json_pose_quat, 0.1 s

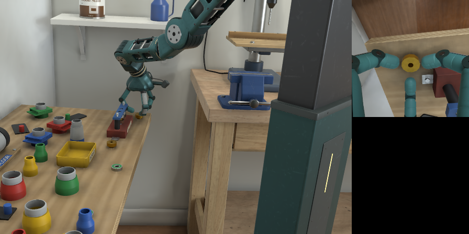R 553 -51 18, 0 0 -100, -10 100 0, 37, tips 0 -27 136, 23 13 136, -23 13 136. Base. Camera -500 880 501, 65 -69 -33, -72 -70 6
{"arm": {"position": [0.553, -0.051, 0.018], "rotation": [0.001, -0.049, 0.999, 0.001], "gripper": 0.037, "thumb": [0.000, -0.027, 0.136], "index": [0.023, 0.013, 0.136], "middle": [-0.023, 0.013, 0.136]}, "base": [0.000, 0.000, 0.000]}

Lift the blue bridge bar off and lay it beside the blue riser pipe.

{"arm": {"position": [0.552, -0.051, 0.061], "rotation": [0.000, -0.049, 0.999, 0.002], "index": [0.024, 0.014, 0.136], "middle": [-0.023, 0.014, 0.136]}}
